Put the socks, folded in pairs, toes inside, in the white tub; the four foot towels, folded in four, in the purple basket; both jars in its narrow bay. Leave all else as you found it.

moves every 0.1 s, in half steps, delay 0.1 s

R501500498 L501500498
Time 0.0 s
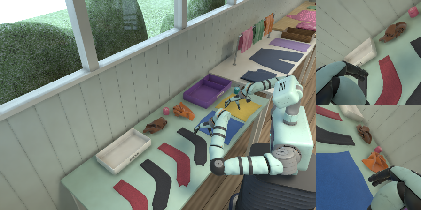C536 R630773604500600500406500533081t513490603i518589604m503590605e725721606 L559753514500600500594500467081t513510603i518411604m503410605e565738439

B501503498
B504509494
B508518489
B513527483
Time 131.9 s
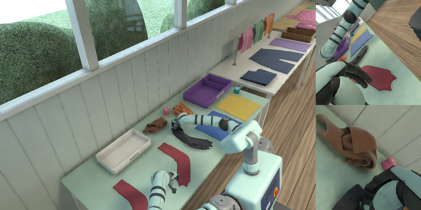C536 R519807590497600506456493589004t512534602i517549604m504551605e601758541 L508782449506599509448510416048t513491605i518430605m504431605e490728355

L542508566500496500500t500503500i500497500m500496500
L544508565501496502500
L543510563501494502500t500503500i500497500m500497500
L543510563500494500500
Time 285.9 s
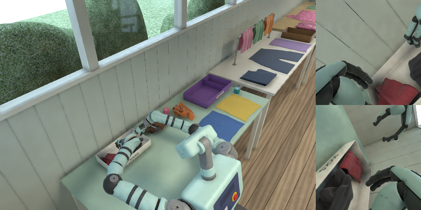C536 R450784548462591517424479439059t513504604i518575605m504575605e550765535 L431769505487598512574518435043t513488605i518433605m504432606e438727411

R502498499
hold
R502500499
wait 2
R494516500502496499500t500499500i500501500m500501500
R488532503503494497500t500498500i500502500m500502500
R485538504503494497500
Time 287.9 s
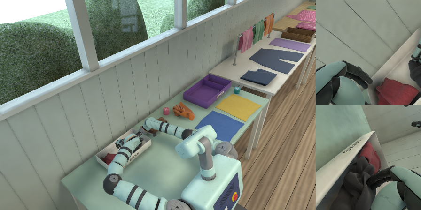C536 R443805551465592518428485433065t512501604i518578605m504578605e538769527 L431769505487598512574518435043t513488605i518433605m504432606e438727411

R499514498
R502508499502500499500
hold
hold
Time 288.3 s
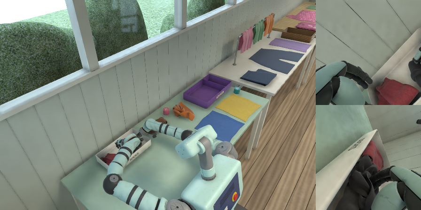C536 R443808551465592518428486432065t512501604i518578605m504578605e537770526 L431769505487598512574518435043t513488605i518433605m504432606e438727411

hold
Rt500502500i500498500
R501502498t500510501i500494501m500497501
Rt501517500i500489501m500494500
Rt501521499i500486500m500492500
R501500498t501517498i500486499m500492499
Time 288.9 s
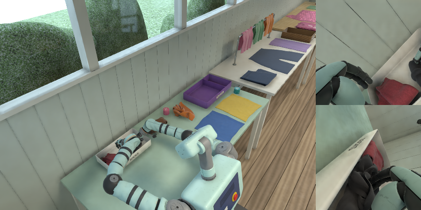C536 R443808551465592519428486432058t513505605i518576605m504577605e537770526 L431769505487598512574518435043t513488605i518433605m504432606e438727411

Rt501515497i500486498m500490499
R501502498t500508498m500491499
Rt500503499
Rt500497501i500498500m500498500
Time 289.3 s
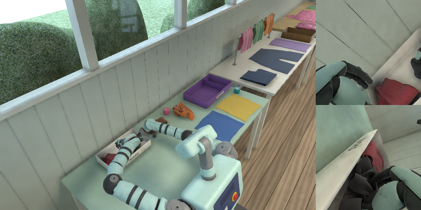C536 R443808551465592519428486433022t514527602i517560605m504564604e537770526 L431769505487598512574518435043t513488605i518433605m504432606e438727411

Rt499490502i500503501m500502501
R499502498t499487502i500506501m500504501
hold
Ri501505500
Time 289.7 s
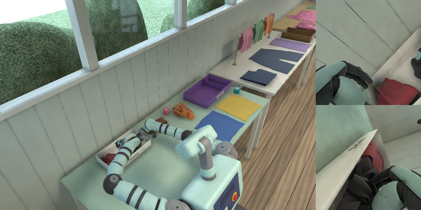C536 R443808550465592519428486433030t513519604i517561605m504564605e537770526 L431769505487598512574518435043t513488605i518433605m504432606e438727411

Ri501504500
Ri501504500
Rt500504500i500499500m500498500
Rm500499500
Rt501511498i500493499m500497499
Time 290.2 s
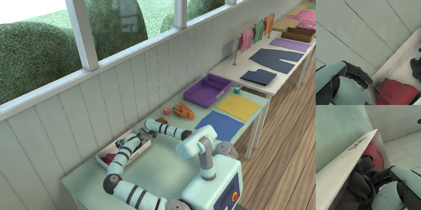C536 R443808551465592519428486433039t512514605i518565605m504566605e537770526 L431769505487598512574518435043t513488605i518433605m504432606e438727411

Rt502517496i500489498m500494499
Rt502518495i500488498m500493499
Rt501513496i500490498m500494499
R501502498t500509498i500491499m500495500
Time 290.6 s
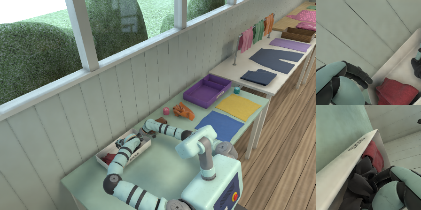C536 R443808550465592519428486433016t514529602i517557604m504560604e537770526 L431769505487598512574518435043t513488605i518433605m504432606e438727411

Rt500507499i500492499m500496500
Rm500496500
R501502498t501508498i500491498m500496499
Rt501509497i500490497m500495499
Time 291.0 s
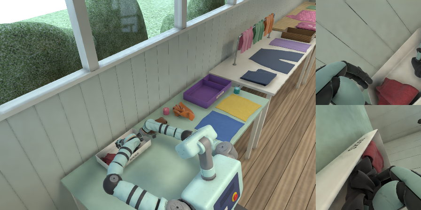C536 R443808550465592519428486433008t514534602i518554604m504555604e537770526 L431769505487598512574518435043t513488605i518433605m504432606e438727411

hold
Ri499490497m500495499
R501502498t501510496i499489497
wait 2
R499502498i500489497m500495499
Rt501511496
hold
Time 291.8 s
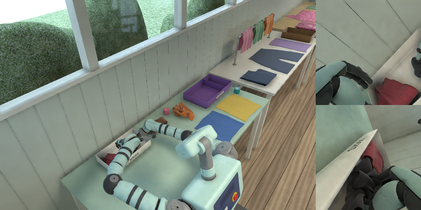C536 R442808550465592519428486433006t514534602i517553605m503553605e537770525 L431769505487598512574518435043t513488605i518433605m504432606e438727411

R501504498t501512496i500488496m500495498
hold
Rt501513495
Rm501495498
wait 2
R501494498
R501486498
R499480498
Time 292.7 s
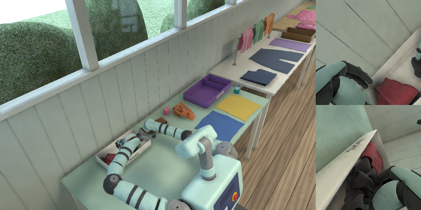C536 R442807550465592519427486433006t514534603i518552605m504552605e537769526 L431769505487598512574518435043t513488605i518433605m504432606e438727411

R499474498
R501472496
R501472496e502482506
R501472498e499480504
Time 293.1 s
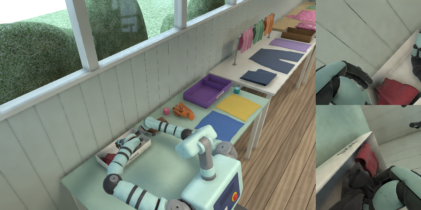C536 R442802550465592519427486433006t514534603i518552605m504552605e537767527 L431769505487598512574518435043t513488605i518433605m504432606e438727411

R501470498
R501468496499500498500
R501466496
R501464496498500499500
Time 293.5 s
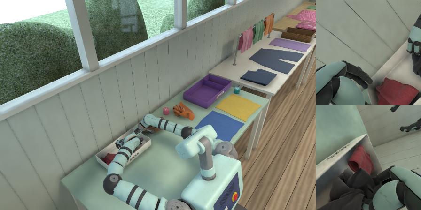C536 R442795549466592519427487433006t514534603i518552605m504552605e537763528 L431769505487598512574518435043t513488605i518433605m504432606e438727411

R501462496498500499500
R500460494499500496500
R500458494499500496500
R503458495499500496500
